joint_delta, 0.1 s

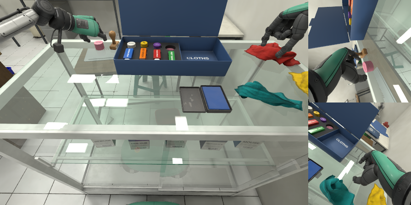R joints 117 78 -96 100 -86 68 -162, 515 -353 134, -2 14 -99, 99 13 0, 33, tips 15 14 125, 15 80 125, 7 43 74, -10 40 66, -21 39 59. L joints 91 38 -84 49 119 -43 -100, 751 261 50, 70 11 -71, -16 99 -1, 37, tips 15 -11 125, 16 -82 126, 6 -44 74, -10 -41 66, -22 -39 60. Torso joints 289. Base. Head 0 44. Camera 116 0 336, 66 0 -75, 0 -100 0

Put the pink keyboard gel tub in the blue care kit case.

Rt500500500i500500500m500500500r500500500l501500499 L498496502493501500496499t500500500i500500500m500500500r500500500l500500500 B500500500
